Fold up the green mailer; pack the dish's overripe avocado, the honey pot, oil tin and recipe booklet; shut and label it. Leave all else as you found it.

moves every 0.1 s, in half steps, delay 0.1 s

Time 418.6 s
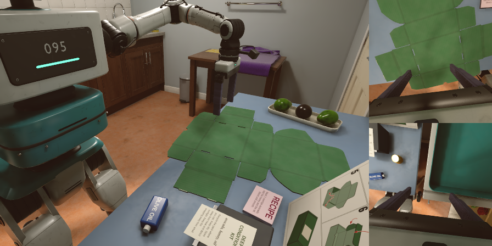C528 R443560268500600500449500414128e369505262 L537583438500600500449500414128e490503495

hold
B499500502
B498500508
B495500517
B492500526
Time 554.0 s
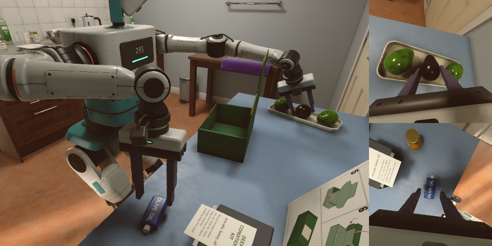C528 R483597342498600491404500526064e411523333 L631601467550586513582458461063e535537499

L490450497
R500500500 L473418500502504501500
L449400503504512505500
L429398510509518509500
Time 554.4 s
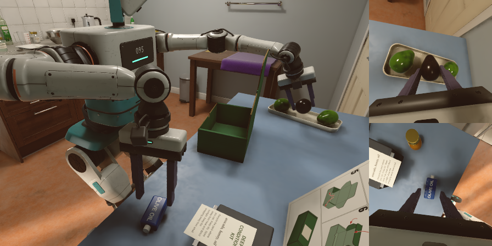C528 R483597342498600491404500526064e411523333 L628591466549586513582459460062e536531504

L413408514512522511500
L406414514513526512500
L404416517513528512500
L404416517513528512500e478444551
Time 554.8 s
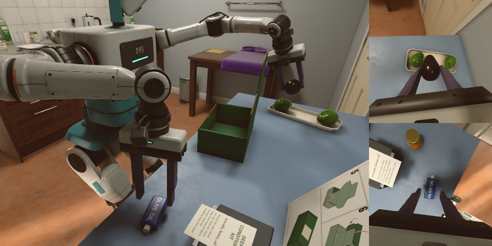C528 R483597342498600491404500526064e411523333 L611571469546588512577468444062e535516521

L405418516513526512500
L403418512513524509500
L400422502508524506500
L398434481495518497500
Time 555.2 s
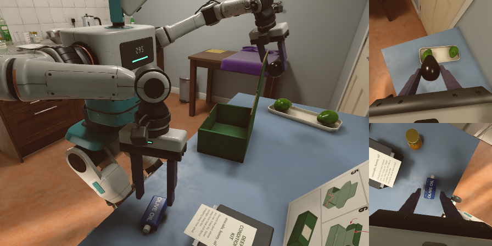C528 R483597342498600491404500526064e411523333 L591553472542590512566479428062e530505531

L399452459484514488500
L397482441477516491500
L400514430477520498500e494502523
L413550425481528506500e504514508
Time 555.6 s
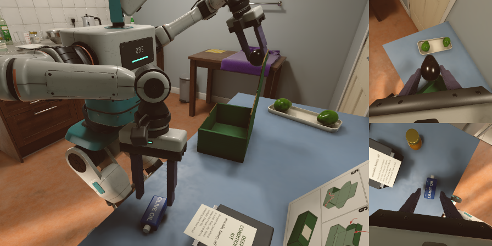C528 R483597342498600491404500526064e411523333 L569543465548588498554468422062e526501539

L430576423487534511500
L450590419493532507500
L465592416496530499500
L472594419495526494500
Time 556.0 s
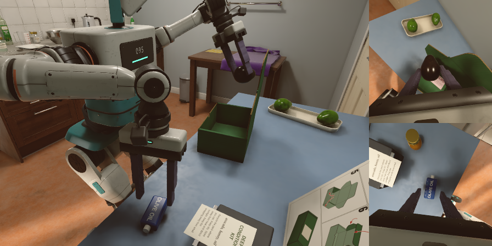C528 R483597342498600491404500526064e411523333 L554558448542588479538462416062e529506537

L477600429495522494500
L485610455495514497500e521546468
L494616478e518548478
L497602493
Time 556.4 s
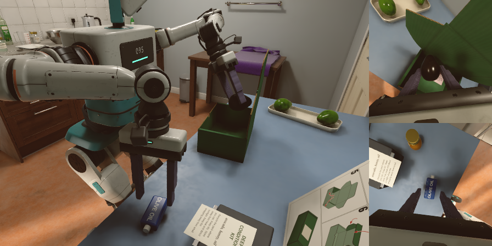C528 R483597342498600491404500526064e411523333 L549580434542586470523458412063e534515528

L498580499
L500554500
L500532500
L500518500
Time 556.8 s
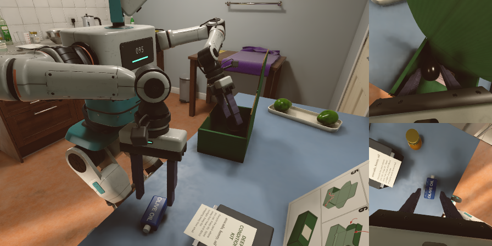C528 R483597342498600491404500526064e411523333 L549598433541586469522458412063e537523525

L500512500
L500506500
L500502500500500500513
hold
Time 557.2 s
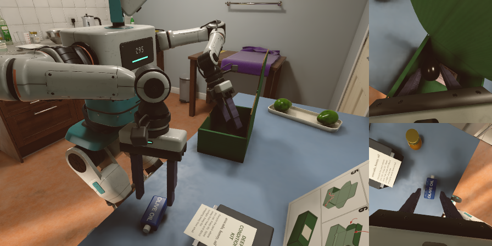C528 R483597342498600491404500526064e411523333 L549601433542586469522458412063e537525525

hold
hold
hold
hold
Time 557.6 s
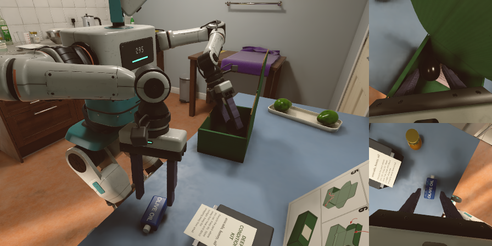C528 R483597342498600491404500526064e411523333 L549601433542586469522458412075e537525525

hold
R499512492500502500497 L485470511
R496526485500504500500 L473436520
R495538487500504500500 L475402521
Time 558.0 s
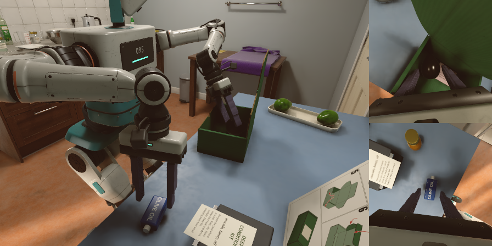C528 R483599341498600491404500527064e411523333 L547597435541586469522458412075e537524526

R497544490500502500497 L482386522502502501500e479438529
R498534496 L491392543506504505500
R498520499500500500497 L502412573513506507500
R502508501 L511446604517510507500
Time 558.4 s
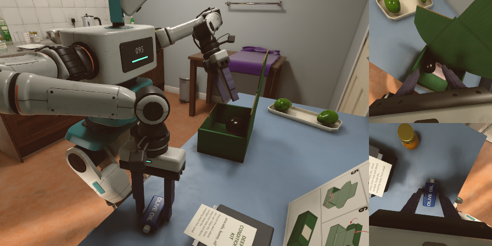C528 R482607339497600492404500529055e411525333 L543574443539587471521460411075e532512534

R502502501500500500497 L518476626520512510500
L522490637523512512500
R500498500500500500497 L521492638525514513500e460522590
L521490638523514512500e454518581
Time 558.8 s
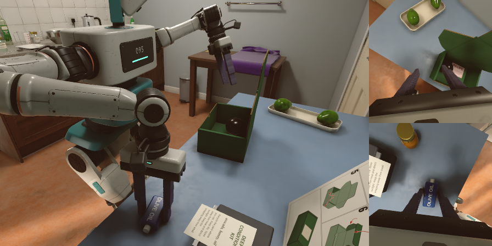C528 R482608339497600492404500529049e411526333 L547568470531593481515476404075e526514554

R500500500500500500497 L521490638523512512500
R500500500 L523490640526512511500
R500500500500500500497 L522490634525512510500
L516492608520510510500
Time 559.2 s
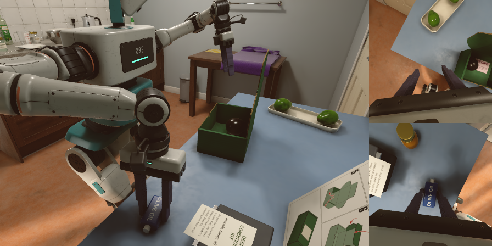C528 R482608339497600492404500529043e411526333 L552566499521598494506493400075e516519571

R500500500498500499497 L511496577514506508500
L508500540
R500500500500500500497 L504500515504500501500
hold
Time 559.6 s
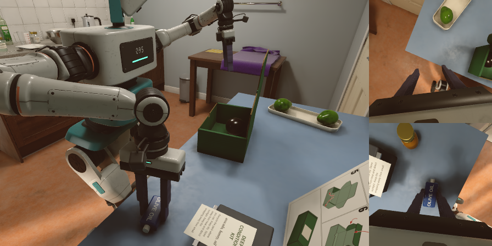C528 R482607339498600491404500529040e411526333 L553565513517599501502500400075e512523576

R500500500500500500497
R500500500500500500497
R500500500500500500497
hold
R499498502500500500497
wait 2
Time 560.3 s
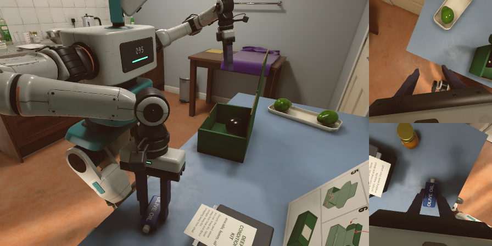C528 R482607339497600491404500529040e411526333 L554565513517599502502501400075e512523576

hold
R499476502
R503452507500496500500
R522434531500484500500 L500500500
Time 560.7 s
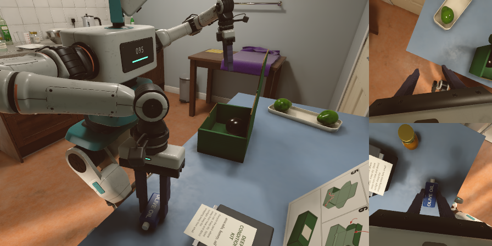C528 R482604340498600491404500529040e410526333 L554565513517599502502501400075e512523576

R544430559500470500500
R560442580501458498500
R568458591501450498500
R570466595503446500500e581458524
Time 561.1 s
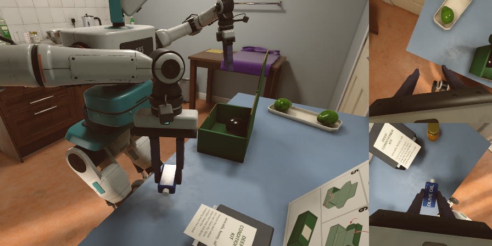C528 R492591353501600491400501504040e418519334 L554565513517599502502501400075e512523576

R572466596506446499500
R570468597508446499500
R569470599511446498500
R571472600516448499500
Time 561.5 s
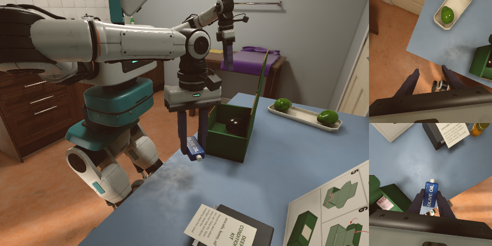C528 R507584374503600497407502463040e437512340 L554565513517599502502501400075e512523576

R571476600517446500500e583496545
R574482595513444499500e585496553
R581488590502442497500e588498566
R587500582489440492500e589500579
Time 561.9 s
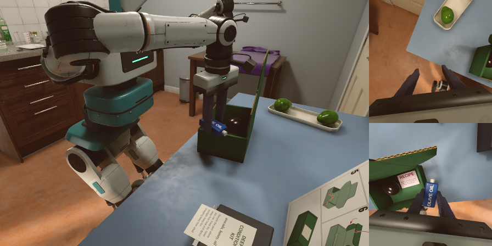C528 R523579396502600507430507429040e455511350 L554565513517599502502501400075e512523576

R586518569479444488500e581506583
R565558544481460489500e557520558
R535594520489478492500e535534527
R515596503
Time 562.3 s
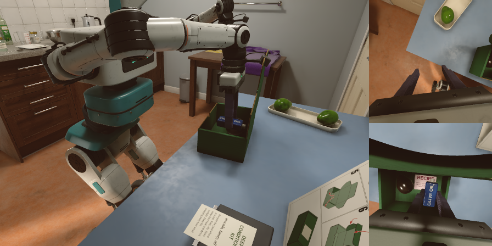C528 R539587409507600497459500409040e472513367 L554565513517599502502501400075e512523576

R504580498
R500554497
R498532499
R500518497
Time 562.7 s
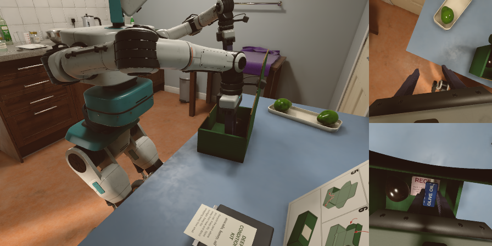C528 R540602409508600496461500408040e475520367 L554565513517599502502501400075e512523576

R500514497
hold
R498506499500500500512
hold
hold
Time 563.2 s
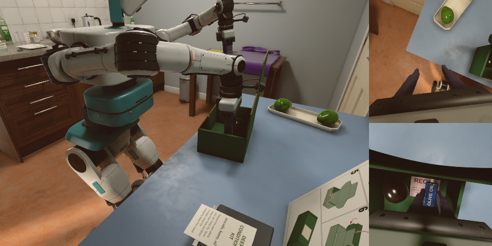C528 R540604409508600496461500408040e475521367 L554565513517599502502501400075e512523576

R500504500
hold
hold
R500466500
R500430500
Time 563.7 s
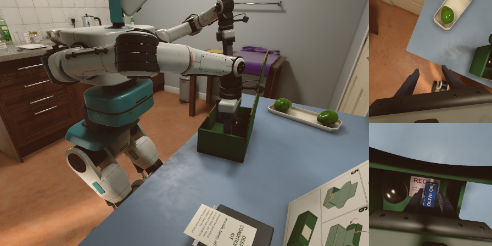C528 R539605409508600496461500408052e475522367 L554565513517599502502501400075e512523576

R500398497
R491388491500502500506
R461412465502514501500e458452472
R429450434500526503513e433464442
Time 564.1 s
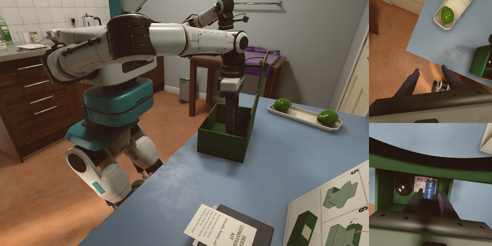C528 R539585408509600496460500408052e472513366 L554565513517599502502501400075e512523576

R411482414502532504500e417482423
R408500409503534502514
R410506406503536502500
R415506399502536504500
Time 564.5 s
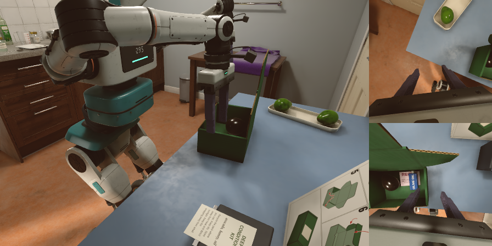C528 R522579392507600496441501419069e455508351 L554565513517599502502501400075e512522576

R426508390502536504500
R438508384502538504500e412520459
R443506380502538504500e417522468
R446504380500536503500e423524474 L500500500
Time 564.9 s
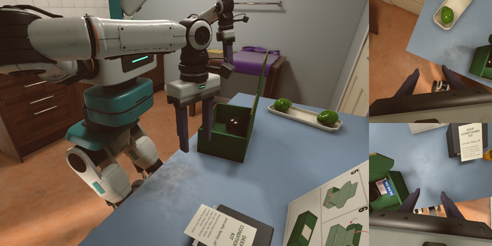C528 R506580369505600497421502438069e434513339 L554565513517599502502501400075e512523576

R449506379500536503500e432524481
R454506379500536503500e448524487
R467504375500534503500e464520492
R478504373500534503500e484512496
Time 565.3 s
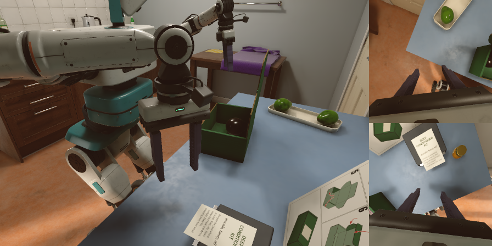C528 R495581342503600498408502462069e419518334 L554565513517599502502501400075e512523576

R488504373500534503500e503504500
R495506370500534503500
R498516373500532503500
R498530386500528500500
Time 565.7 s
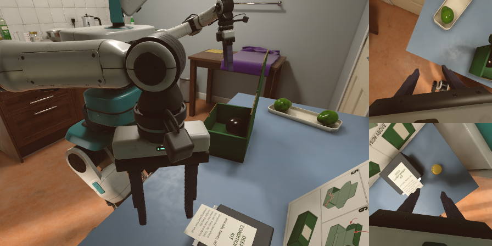C528 R491582315500600500401500487069e418520334 L554565513517599502502501400075e512523576

R499546426498518499500
R502552470
R505536494
hold
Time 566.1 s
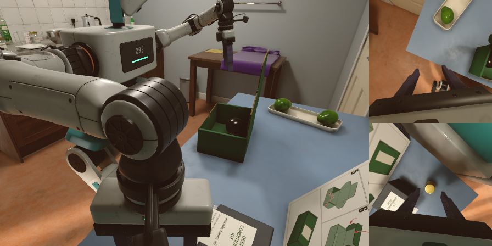C528 R490590298500600501400500501069e425524334 L554565513517599502502501400075e512523576

hold
hold
hold
R500522500500500500495
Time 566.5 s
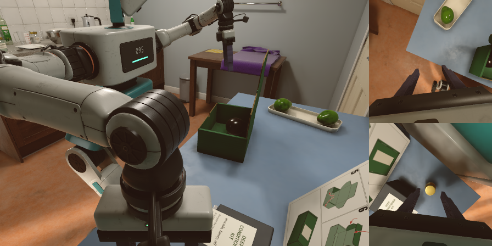C528 R491592298500600500400500501069e424524334 L554565513517599502502501400075e512523576

R500544500
R501558498
R503558500500500500495
R500544500
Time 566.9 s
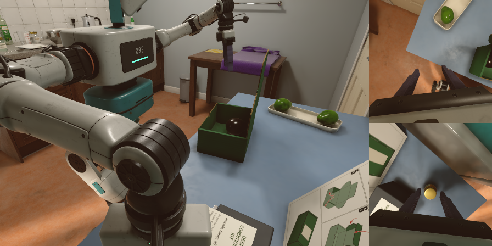C528 R491602298500600500400500501059e425527333 L554565513517599502502501400075e512523576

R500526500
hold
hold
R500500500500500500495
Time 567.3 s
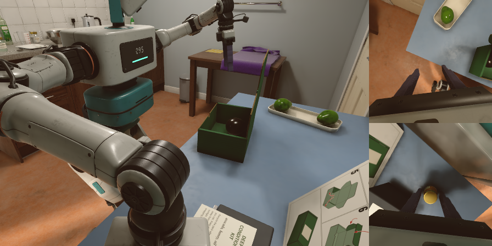C528 R491607298500600500400500501059e425530333 L554565513517599502502501400075e512523576

hold
R500500500500500500495
hold
R500500500500500500495
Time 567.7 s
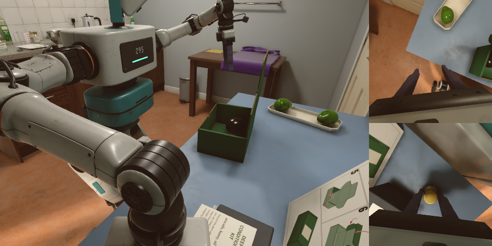C528 R491607298500600500400500501049e425530333 L554565513517599502502501400075e512523576

hold
R500500500500500500495
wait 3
R500476500
R499450504e496476502
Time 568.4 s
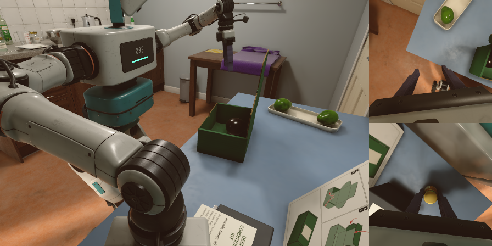C528 R491606298500600500400500501045e425530333 L554565513517599502502501400075e512523576

R501424530500494500500
R498410560500486500500
R497418586500480500500
R496434605502476501500
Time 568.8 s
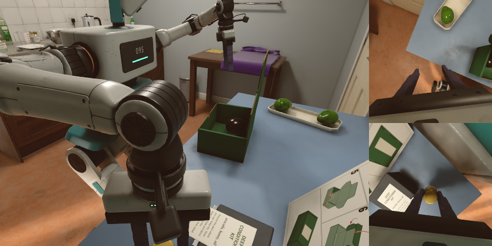C528 R491590307501600499400500494045e421524334 L554565513517599502502501400075e512523576

R497442614502476501500
R498444616502474501500e487476505
R501448619502474501500
R504454621503472502500
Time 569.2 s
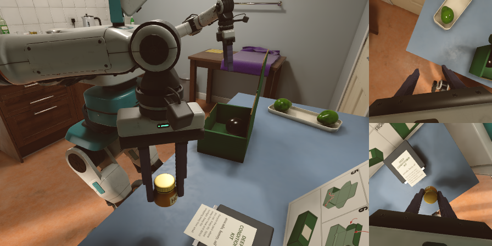C528 R490577331500600499403500475045e415520334 L554565513517599502502501400075e512523576

R516464622503470502500
R526472622502470501500
R533480625502470501500e558464519
R537486623503468500500e565460527
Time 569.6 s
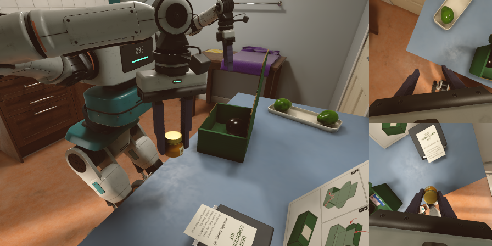C528 R494570357500600499411499455045e421514336 L554565513517599502502501400075e512523576

R539486621503468500500e571464531
R540488622503468500500e576468538
R543492622501468498500e583472545
R550500619501468498500e588478553
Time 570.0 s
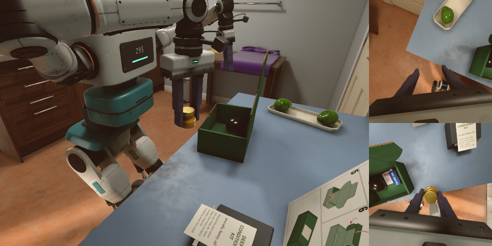C528 R502567383500600499424499435045e437506343 L554565513517599502502502400075e512523576

R560512612503468500500e592486561
R567524605503470500500
R574532600501470498500
R574538595501470498500
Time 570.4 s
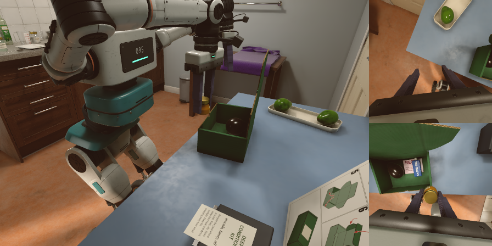C528 R515570407499600499441499419045e457503356 L554565513517599502502502400075e512523576

R574546592501470498500
R569558582501474498500e570530577
R548586554501484498500
R524608525500492497500
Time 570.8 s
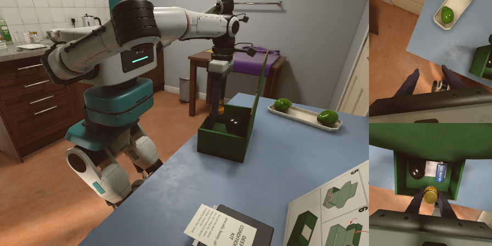C528 R530581426499600500459499409045e475508373 L554565513517599502502501400075e512523576

R509604504
R503582500
R501554498
R500534497
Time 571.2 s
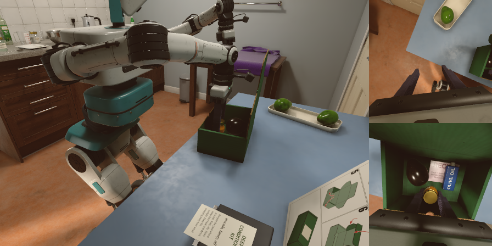C528 R532602428500600499461499408045e480518376 L554565513517599502502501400075e512523576

R500520497
R498514499
R500506500
R500502500500500500512
